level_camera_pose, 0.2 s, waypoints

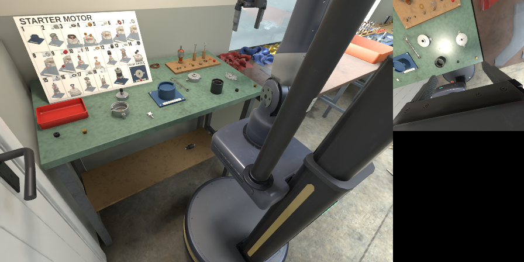R 228 232 892, 0 100 0, 86 0 52, 110. Base. Camera 1353, 6 69 72, 100 -9 0
R557558473500600500586500552110 B500500500

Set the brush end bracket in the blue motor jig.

R554557472499600501586500552110
